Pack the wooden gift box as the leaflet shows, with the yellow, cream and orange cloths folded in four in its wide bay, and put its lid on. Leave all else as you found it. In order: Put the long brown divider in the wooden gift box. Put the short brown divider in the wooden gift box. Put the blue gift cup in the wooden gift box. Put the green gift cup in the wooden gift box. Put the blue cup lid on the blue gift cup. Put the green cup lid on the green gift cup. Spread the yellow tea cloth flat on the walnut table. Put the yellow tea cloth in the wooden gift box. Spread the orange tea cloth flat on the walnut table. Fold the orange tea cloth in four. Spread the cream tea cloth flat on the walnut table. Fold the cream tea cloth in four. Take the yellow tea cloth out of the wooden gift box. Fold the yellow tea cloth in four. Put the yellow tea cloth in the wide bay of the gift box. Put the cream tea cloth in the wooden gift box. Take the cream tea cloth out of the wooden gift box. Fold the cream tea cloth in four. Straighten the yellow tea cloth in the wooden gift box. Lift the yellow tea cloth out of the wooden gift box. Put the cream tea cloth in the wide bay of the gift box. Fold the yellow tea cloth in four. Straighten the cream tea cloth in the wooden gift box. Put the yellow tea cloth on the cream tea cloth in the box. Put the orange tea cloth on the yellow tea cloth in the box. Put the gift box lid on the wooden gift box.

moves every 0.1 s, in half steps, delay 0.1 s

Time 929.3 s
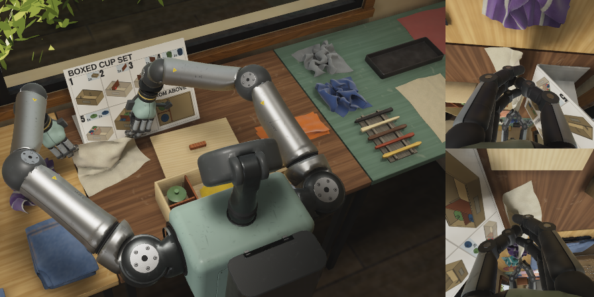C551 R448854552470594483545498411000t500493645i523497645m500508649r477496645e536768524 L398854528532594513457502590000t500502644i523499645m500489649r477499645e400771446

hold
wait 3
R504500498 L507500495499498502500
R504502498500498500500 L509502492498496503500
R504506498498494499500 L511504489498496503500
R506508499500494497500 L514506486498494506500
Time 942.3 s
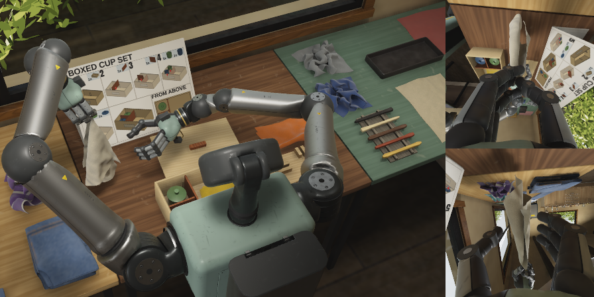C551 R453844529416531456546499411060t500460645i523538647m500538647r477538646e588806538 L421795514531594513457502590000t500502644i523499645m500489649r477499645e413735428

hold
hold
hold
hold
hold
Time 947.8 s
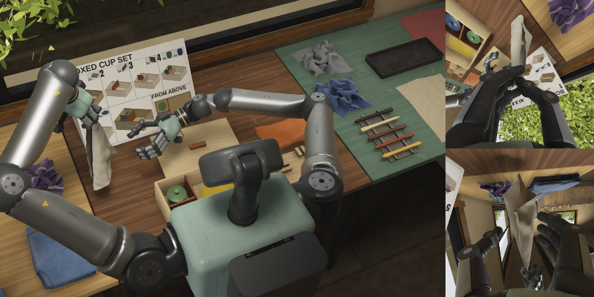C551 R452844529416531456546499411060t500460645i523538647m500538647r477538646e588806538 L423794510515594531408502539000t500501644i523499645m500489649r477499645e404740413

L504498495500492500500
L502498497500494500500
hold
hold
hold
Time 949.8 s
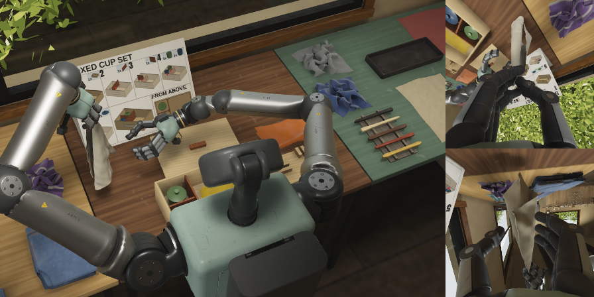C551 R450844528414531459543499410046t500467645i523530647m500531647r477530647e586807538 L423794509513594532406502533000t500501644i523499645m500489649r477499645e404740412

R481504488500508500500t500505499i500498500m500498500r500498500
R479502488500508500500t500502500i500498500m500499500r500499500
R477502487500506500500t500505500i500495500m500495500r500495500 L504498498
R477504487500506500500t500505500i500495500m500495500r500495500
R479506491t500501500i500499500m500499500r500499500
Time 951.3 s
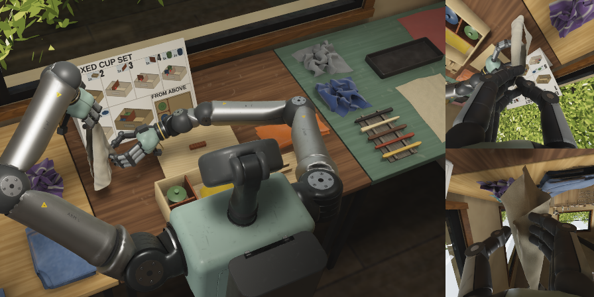C551 R435848522411531465536500407031t500475645i523523646m500524646r477523646e574810538 L423794509513594532406502533000t500501644i523499645m500489649r477499645e404740412

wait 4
Rt500503500i500497500m500497500r500497500
Rt500505500i500495500m500496500r500496500
Rm500496500r500496500
Rt500505500i500495500m500496500r500496500
Rt500505500i500495500m500496500r500496500
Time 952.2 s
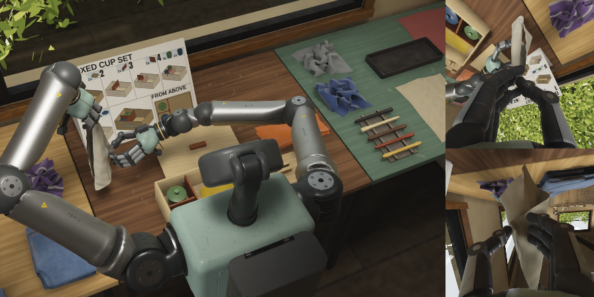C551 R435848522411531465536500407023t500479645i523519646m500520646r477519646e574810538 L423794509513594532406502533000t500501644i523499645m500489649r477499645e404740412

Rt500505500m500496500r500496500
Rt500505500i500495500m500496500r500496500
Rt500505500i500495500m500496500r500496500
Rt500505500m500496500r500496500
Rt500505500i500495500m500496500r500496500
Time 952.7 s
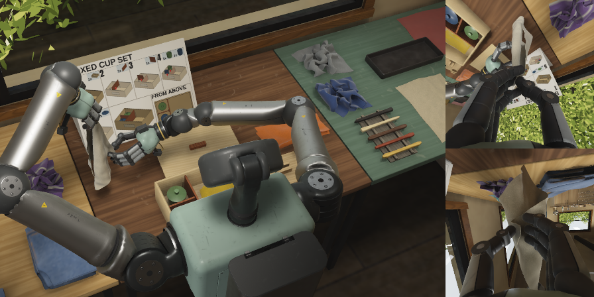C551 R435848522411531465536500407011t500486645i523512646m500514646r477514646e574810538 L423794509513594532406502533000t500501644i523499645m500489649r477499645e404740412

Rt500505500i500495500m500496500r500496500
Rt500505500i500495500m500495500r500496500
Rt500505500i500495500m500495500r500496500
Rt500505500i500495500m500495500r500495500
Rt500505500i500495500m500495500r500495500
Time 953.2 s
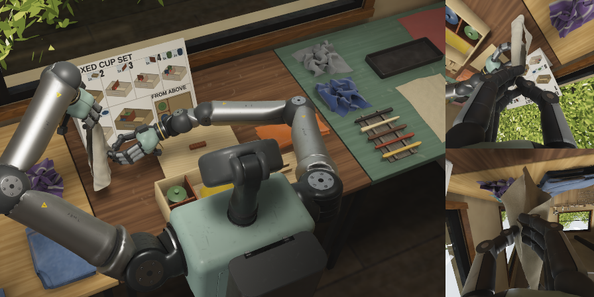C551 R435848522411531465536500407000t500491645i523506647m500509647r477508646e574810538 L423794509513594532406502533000t500501644i523499645m500489649r477499645e404740412

Rt500506500i500495500m500494500r500495500
Rt500507499i500496500m500493499r500495500
Rt500502499m500497499r500495500
Rt500507497i500498499m500494497r500499499
Rt500511495i500497498m500491496r500498498
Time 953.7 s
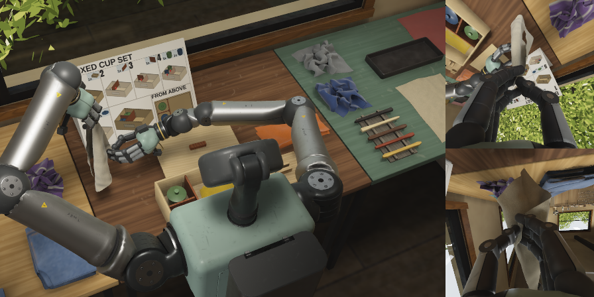C551 R435848522411531465536500407000t500492647i523501647m500509648r477502647e574810538 L423794509513594532406502533000t500501644i523499645m500489649r477499645e404740412

Rt500513494i500496498m500490496r500497498
hold
hold
hold
R502498501t500511495
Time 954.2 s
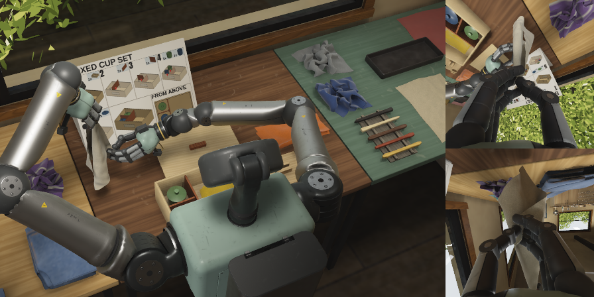C551 R435848522411531465536500407000t500493646i523497645m500510649r477501645e574810538 L423794509513594532406502533000t500501644i523499645m500489649r477499645e404740412

hold
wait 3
R500498500
hold
hold
R503498500
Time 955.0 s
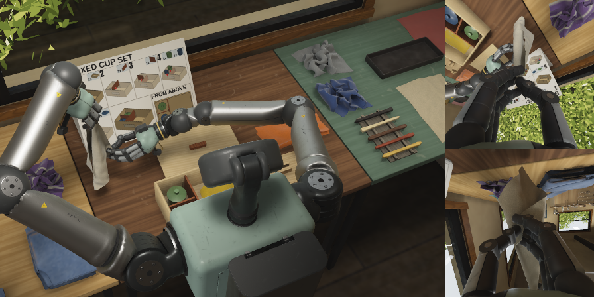C551 R435848523411531465536500407000t500494646i523497645m500511649r477501645e574810538 L423794509513594532406502533000t500501644i523499645m500489649r477499645e404740412

hold
R502498501
hold
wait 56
R506496502500500497500 L497500500500504500500
R509490507502500491500 L492502504500508500500
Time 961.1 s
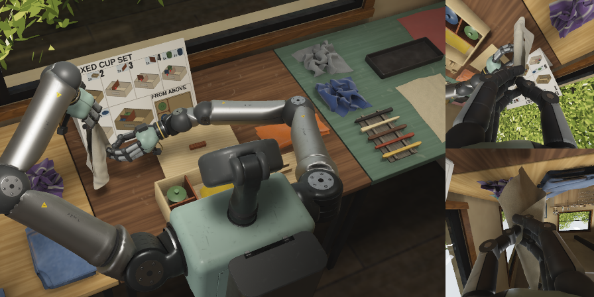C551 R435848523412532465536499407000t500494646i523497645m500511649r477501645e574810538 L423794509513594531406502534000t500501644i523499645m500489649r477499645e404740413

R510484513506498487500 L488506506500512500500
R512482517508498483500 L484510508500516500500
R515478520509498479500 L476512511502520501500
R518474522510496475500r500499500 L472512513502524501500
R519472525510496475500 L472514513500526500500
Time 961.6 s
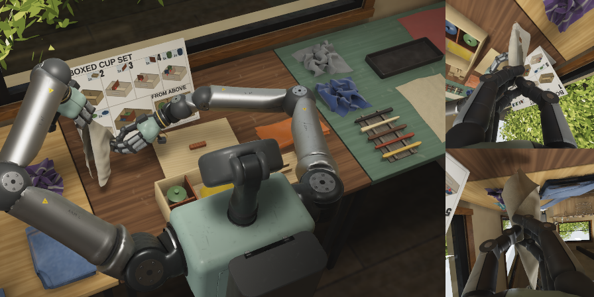C551 R439843529420549466538499408000t500494646i523497645m500511649r477500645e572797539 L417798512519594529413502550000t500502644i523499645m500489649r477499645e404741416

R517472526511496473500 L472516513500526500500
R517472526511496473500 L473516515502526501500
R517468526511496473500 L473520515502524501500
R516468525511498473500 L476524514499524502500
R513466526513498474500 L479524517499524502500
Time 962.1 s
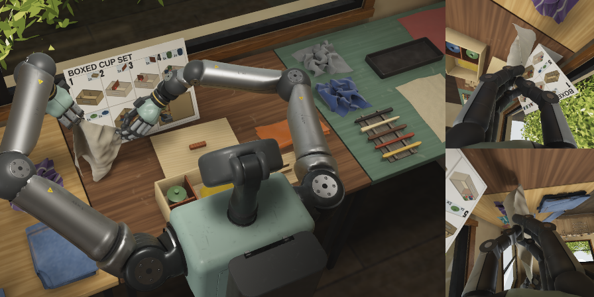C551 R443836537436570470540498409000t500494646i523497645m500511649r477499645e564779537 L409803517525594523428502569000t500502644i523499645m500489649r477499645e406742424

R513464526513496474500 L481528518502522501500
R513464526513496474500 L479532517502522501500
R510464523513496474500 L479534517502522501500
R509464525511496476500 L482534519500522500500
R510466523510498477500 L485530516500520500500
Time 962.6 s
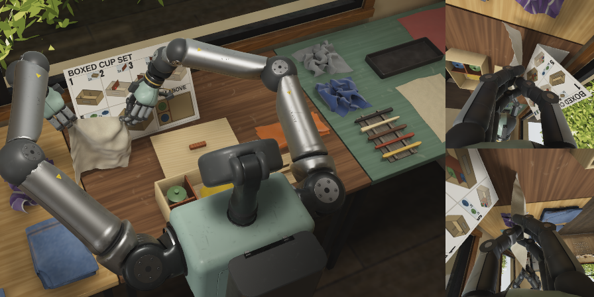C551 R446827544453585476543499410000t500495646i523497645m500511649r477499645e553764530 L403812521529594518443502582000t500502644i523499645m500489649r477499645e408744432

R510472520509498479500 L487526513500516503500
R509476515508498483500 L490520510500512503500e509518540
R507478511507498488500 L493516509502510501500e507520539
R505484509506500489500 L497514508500508500500e507518533
R505490507503500492500 L499508504500506500500e507512526
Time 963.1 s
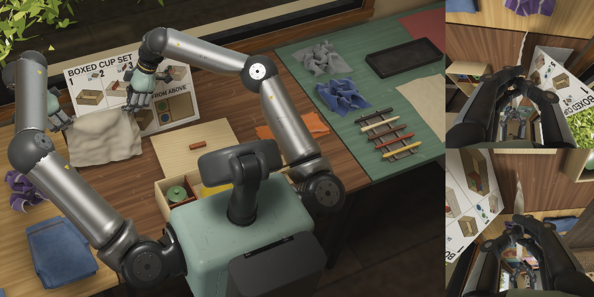C551 R448820549468593482544498410000t500495646i523497645m500511649r477499645e539755519 L400818525531594514455502589000t500502644i523499645m500489649r477499645e410747442

R506494502 L500502500e505508517
hold
hold
L504498498
hold
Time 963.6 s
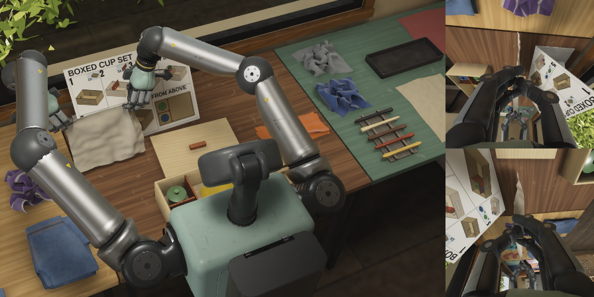C551 R448819550470594483544498410000t500495646i523497645m500511649r477499645e535754516 L399819525531594513456502590000t500502644i523499645m500489649r477499645e410749444

L504498498500502500500
L504498498
R505500497
hold
hold
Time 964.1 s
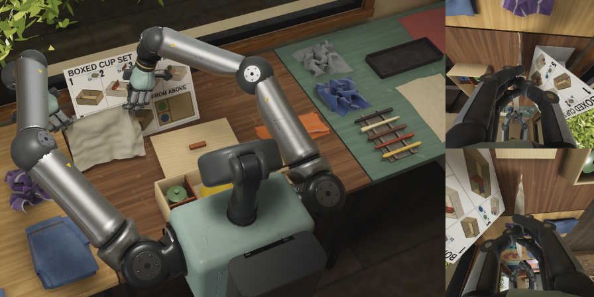C551 R448820549470594483545498410000t500495646i523497645m500511649r477499645e536754516 L399819525532594513457502590000t500502644i523499645m500489649r477499645e411749444

hold
hold
hold
hold
hold
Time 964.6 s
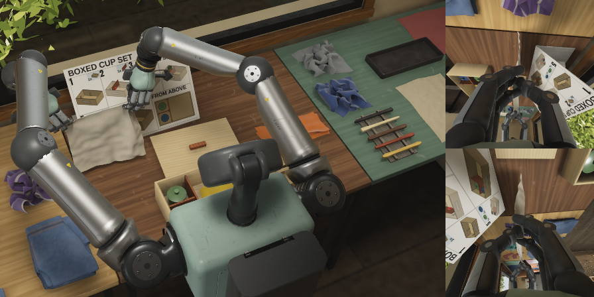C551 R448820549470594483544498410000t500495646i523497645m500511649r477499645e536754516 L399819525532594513457502590000t500502644i523499645m500489649r477499645e411749444

hold
hold
hold
hold
hold
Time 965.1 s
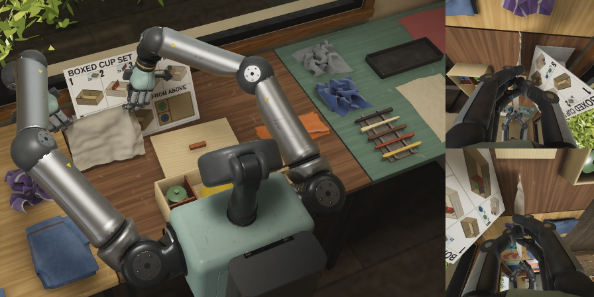C551 R448820549470594483544498410000t500495646i523497645m500511649r477499645e536754516 L399819525532594513457502590000t500502644i523499645m500489649r477499645e411749444

hold
hold
hold
hold
hold
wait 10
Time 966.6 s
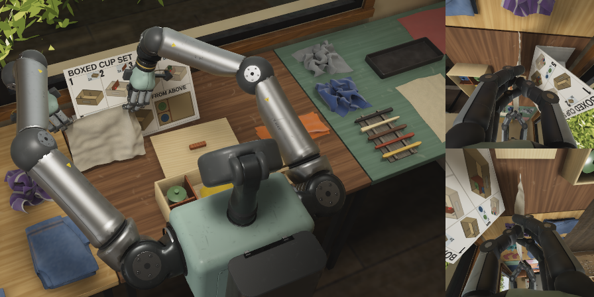C551 R448820549470594483544498410000t500495646i523497645m500511649r477499645e536754516 L399819525532594513457502590000t500502644i523499645m500489649r477499645e411749444

hold
hold
hold
hold
hold
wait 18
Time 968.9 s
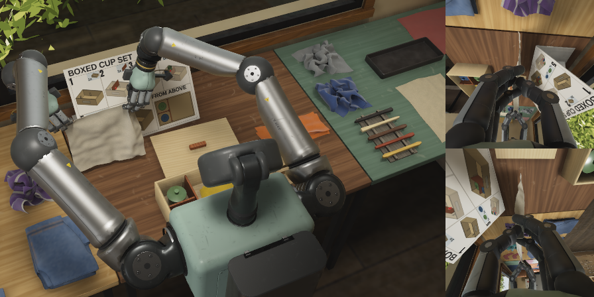C551 R448820549470594483544498410000t500495646i523497645m500511649r477499645e536754516 L399819525532594513457502590000t500502644i523499645m500489649r477499645e411749444

hold
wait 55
R504500498504502501500 L502502497503498502500
R505500497508504503500 L504502495508496503500
R505498494512504507500 L505502494512494504500
R506500492517506508500 L506504492517494508500
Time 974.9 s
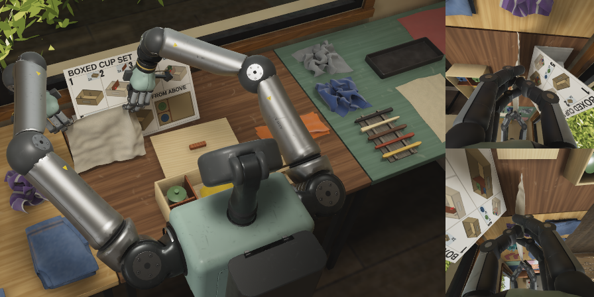C551 R448820549468594487543502410000t500495646i523497645m500511649r477499645e540753519 L399820525530594517455498589000t500502644i523499645m500489649r477499645e406750438

R507502491518508509500 L507508491518494509500
R510504487518506509500 L509508489518492509500
R512508481512504507500 L512512484513494506500e463536453
R513512477506504505500 L515514478508498503500
R515518474503502502500 L514520473503498502500
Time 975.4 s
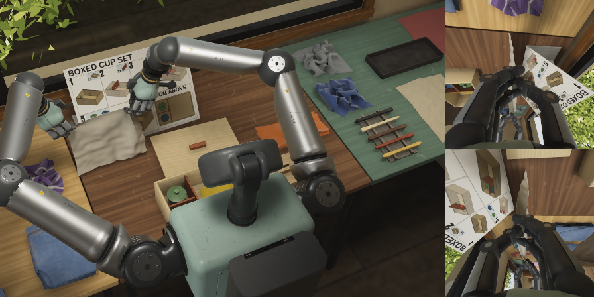C551 R450822546461592502537518409000t500495646i523497645m500511649r477499645e552752524 L401823522522592532451482585000t500501643i523499645m500489649r477499645e396757422

R517520472 L517518472
R518518471 L518518471
R517518472 L517518472
R515520474 L514520473
R515522474498498499500 L514522473498502499500
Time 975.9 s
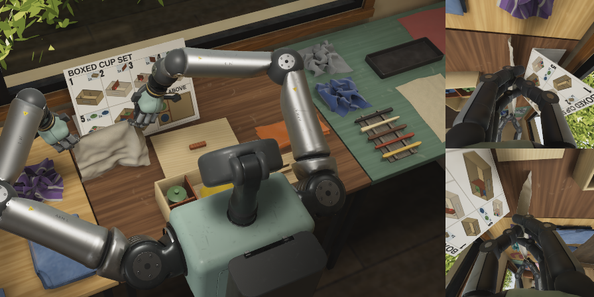C551 R454828539461592504536519409000t500495646i523497645m500511649r477499645e557754527 L404829515521592533451481585000t500501643i523499645m500489649r477499645e392761414

R515522474497498498500e505504504 L515520474497502498500
R515520474 L515520474496502499500
R515520474497498498500 L515522474496502499500
R515524474497498495500 L515524474494500501500
R513524477497500495500 L514522476493500502500
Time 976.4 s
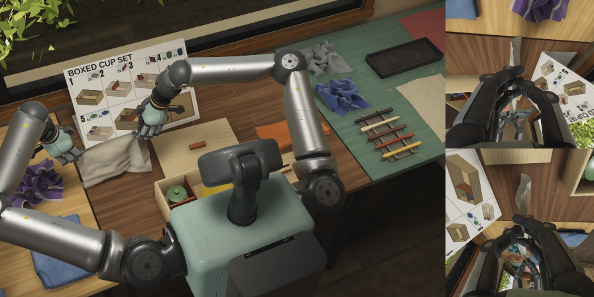C551 R457834532463593501538516409000t500495646i523497645m500511649r477499645e558756528 L408835508522593530452484586000t500501643i523499645m500489649r477499645e390765411

R513524477497498495500 L513522477493502502500
R513522477498498493500 L513522480493502502500
R514524476498498493500 L515524478493502502500
R513524477499498494500 L513522477493502502500
R513526477499498494500 L514522476493502502500
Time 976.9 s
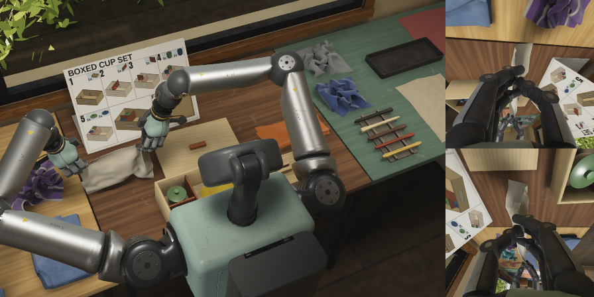C551 R460841526469595498540511409000t500495646i523497645m500511649r477499645e556758528 L411842502521595523453489588000t500501643i523499645m500489649r477499645e390766410

R513526477498500493500 L515522478493500502500
R513524477498500493500 L515522478493500502500
R513524477498498493500 L513524477493502502500
R513524477498498493500 L513522477495502503500e502498504
R512522479498498493500 L513520480495502503500
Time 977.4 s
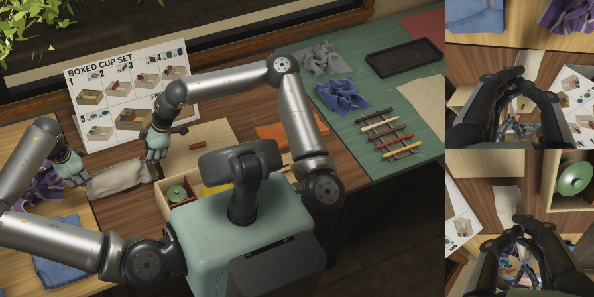C551 R463849520475597496542507409000t500495646i523497645m500512649r477499645e553760529 L414849495519597517454493589000t500501643i523499645m500489649r477499645e389767410

R512518481498498496500 L512516481495502503500
R510516485498500496500 L510514485
R507512488498500496500 L508512486497500500500
R506508489 L506508489497500500500
R506506492 L505504494497500500500
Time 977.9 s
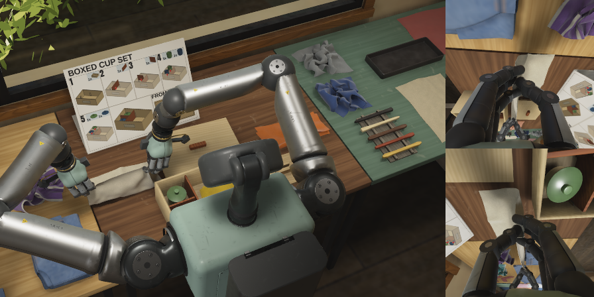C551 R465854515479598494543504410000t500495646i523497645m500512649r477499645e551762529 L416854491517598513455496589000t500501643i523499645m500489649r477499645e389768410

hold
hold
R503498500501500498500
hold
R501498498500500500500
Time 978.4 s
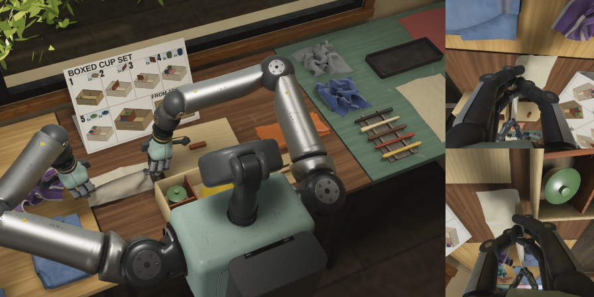C551 R465854515480598494543504410000t500495646i523497645m500512649r477499645e551762529 L416854491517598512455497589000t500501643i523499645m500489649r477499645e389768410

hold
L504498498
R503498500
hold
R503498500
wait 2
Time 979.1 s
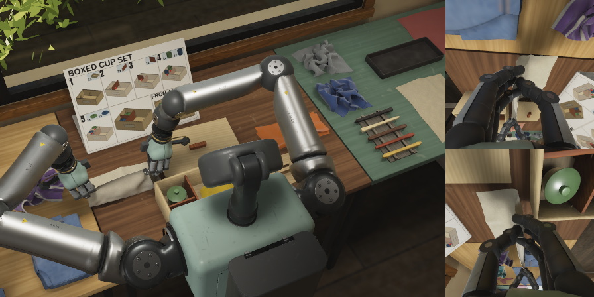C551 R465854515480598494543503410000t500495646i523497645m500512649r477499645e551762529 L416854491517598512455497589000t500501643i523499645m500489649r477499645e389768410

R503498500
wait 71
R500500503498500499500 L500500503499500502500
R499502507497498498500 L499504507497502500500
R499506512497498498500 L500506513494502501500
R498510516495500496500 L499508517493500499500
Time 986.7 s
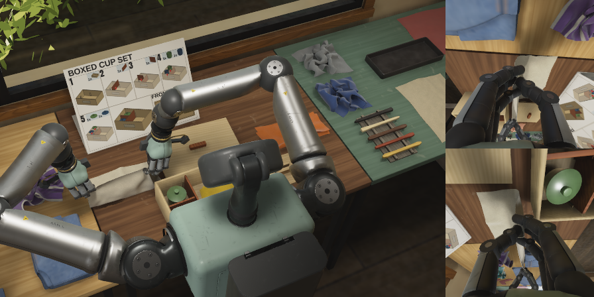C551 R465855516481598492544501410000t500495645i523497645m500512649r477499645e550763528 L416855492517598510456498590000t500501643i523499645m500489649r477499645e390767414

R497510520497500495500 L497510520494500501500
R494512523498498496500e479506494 L494512523496502502500
R494512523e482504494 L494512523
R494512523501500498500 L494510523499500502500
R494510523 L494510523
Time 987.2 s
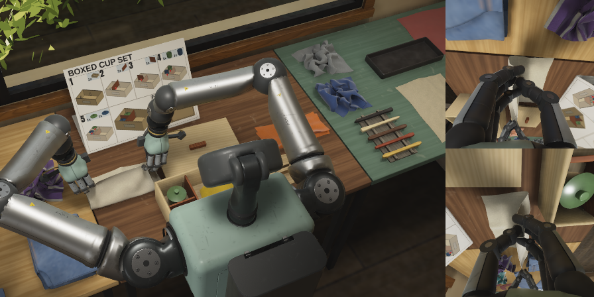C551 R463859522485598490544498410000t500495645i523497645m500512649r477499645e546764528 L414859498517598506457502590000t500501643i523499645m500489649r477499645e391767421

R494510523501500498500 L496510525499500502500
R494512523 L496510525500500503500
R494514523501500498500 L494512523500500503500e505516532
R494514523 L494514523500500503500e505518532
R493516522501500498500 L495516522500500503500e508510532
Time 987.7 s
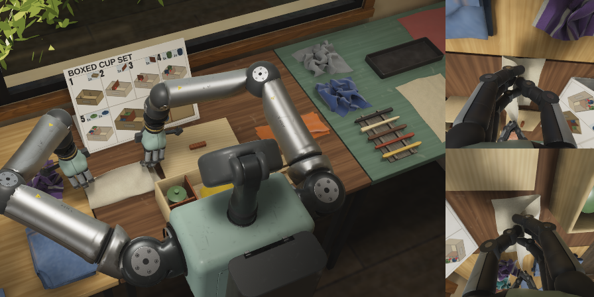C551 R460863530487599491544498410000t500495645i523497645m500512649r477499645e541767526 L412863506515599505457502590000t500501643i523499645m500489649r477499645e393769431

R495518519501500498500 L495516522499500504500e510510533
R498518519502500497500 L495518519e510512533
R497520520 L495520519
R495520519501500498500 L495520519500500503500
R496520518 L496520518499500504500
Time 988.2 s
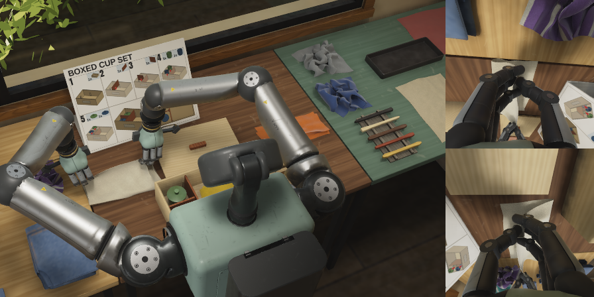C551 R459869536489599492544498410000t500495645i523497645m500512649r477499645e536771525 L410869512513599504457502590000t500501643i523499645m500489649r477499645e395772438

R496520515501500498500 L498520516
R497522513502500497500 L497520513499500502500
R498524509 L498522509498498503500
R501524506501500498500 L501522506499498504500
R502522504502502497500 L502522504499500504500
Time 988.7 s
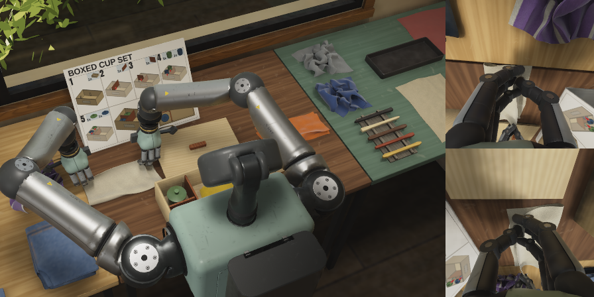C551 R457875539491599493544497410000t500495645i523497645m500512649r477499645e532776524 L408875515510599503456502590000t500501643i523499645m500489649r477499645e398775444

R502516501 L502518501
R503514500501500498500 L502512501
R503510500 L503508500500500503500
R503506500 L503506500
L503502500
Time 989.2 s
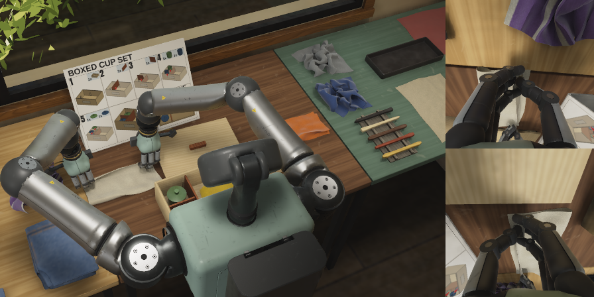C551 R457879540493600494544498410000t500495645i523497645m500512649r477499645e530778523 L408879516508600502456502590000t500501643i523499645m500489649r477499645e398776445

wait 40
Rt500508496i500501500m500488496r500501500 Lt500496498i500499500r500499500
Rt500501498i500507502m500494497r500506501 Lt500503500i500494501m500504497r500494501
Rt500490499i500517502m500502497r500515501 Lt500513501i500486502m500497498r500486502
Rt500484500i500521502m500507498r500518502 Lt500518501i500483501m500493498r500483501
Rt500484500m500508498r500515501 Lt500518501i500487501m500492499r500487501
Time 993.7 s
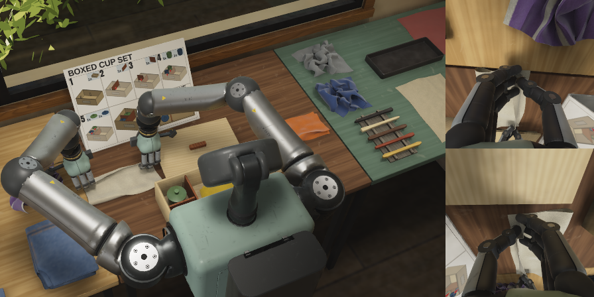C551 R457879540493600494544498410005t500489645i523509646m500513647r477510646e530778523 L408879516508600502456502590005t500510644i523488646m500487647r477489646e398777445

Rt500489500 Lt500512501
Rt500495500i500504500 Lt500506500m500497500
Rm500501500 Lt500502500
Lr500499500
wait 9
R503488500 L503488500
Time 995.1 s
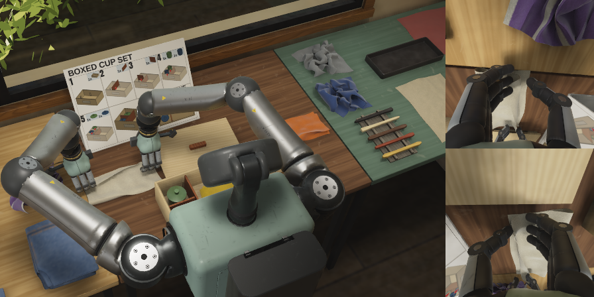C551 R457879540493600494544498410022t500479645i523519647m500519646r477519647e530778523 L408879516508600502456502590022t500521645i523481646m500481647r477481646e398777445

R503474500 L503474500
R503460500 L503458500
R506450499 L504448498498502499500
R513438503501502498500 L512440497500508500500
R525434507501506498500 L521436496499512502500e513462500
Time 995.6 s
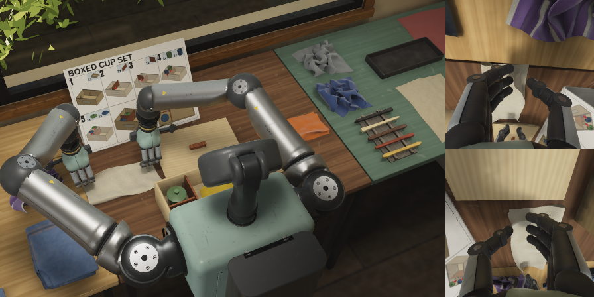C551 R458870540493600494544498410022t500479645i523519647m500519646r477519647e532771522 L409870516509600502458502591022t500521645i523481646m500481647r477481646e399771443

R538438507503510500500 L532438492500520503500e514460501
R550440511503512500500 L541442489500526503500
R556442513501512498500 L546446488500528503500
R555444511500512497500 L546450488500530503500
R555446511501514498500 L544450489500530503500
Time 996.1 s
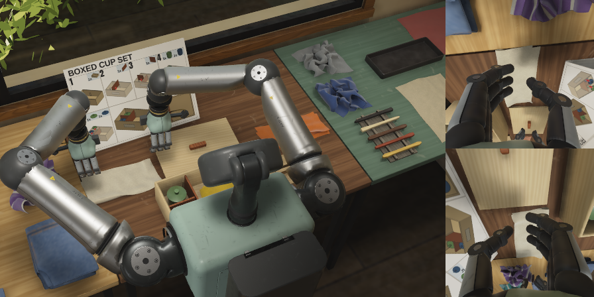C551 R468855543493600497535499407022t500479645i523519647m500519646r477519647e543762525 L417855514507600501476500597022t500521645i523481646m500481647r477481646e401762442

R556444513502514497500e546464500 L547450489500530503500
R556452513502512497500e540468498 L554456487499528502500
R554460512501512498500e541476499 L561464484499528502500
R554470512500510497500 L569474483502528501500
R554478512500508497500 L573484481502526501500
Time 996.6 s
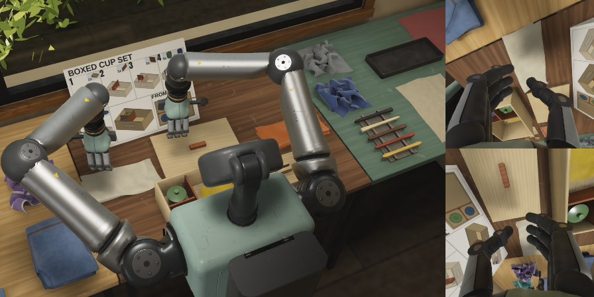C551 R482841546495600499524500403022t500479645i523519647m500519646r477519647e557753526 L430843511505600500503500600022t500521645i523481646m500481647r477481646e405754441

R553482511501508498500 L577488479499526502500e520480516
R554484509500510497500 L580490479499526502500e525480520
R553486511500510497500e535484497 L582490480502526501500e524484519
R553484511501508498500e536476490 L581490478502526501500
R553484511501508498500e536480490 L580490479500526500500
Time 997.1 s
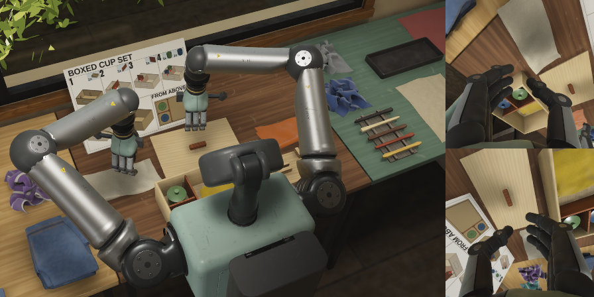C551 R498836550497600500514500401022t500479645i523519647m500519646r477519647e571747525 L453840505503600500531499595022t500521645i523481646m500481647r477481646e412748445

R553484511500508497500 L577490479500526500500
R551484512500508497500 L579490478500526500500
R553484511500510497500 L580490479500526500500
R553484511500510497500 L580492479500526503500
R553484511501508498500 L580490479500526503500
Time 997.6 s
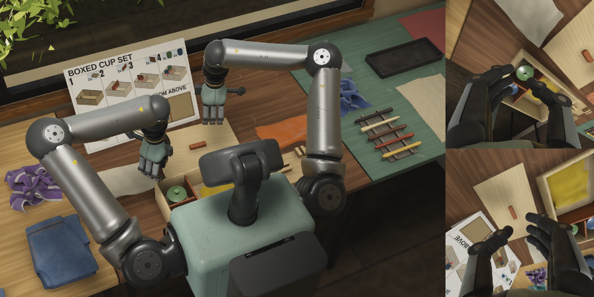C551 R512832554498600500506500400022t500479645i523519647m500519646r477519647e582745524 L475838500501600500553500585022t500521645i523481646m500481647r477481646e421744453

R553484511501508498500 L579490478500526500500
R553486511500510497500e531484486 L577494479500526500500e547484527
R557486512500514497500e530478481 L575502485502526501500e555488531
R561486513501518498500e538488484 L572510493502526501500e554498535
R566488516500524500500e545502492 L567522502500526500500e553508539
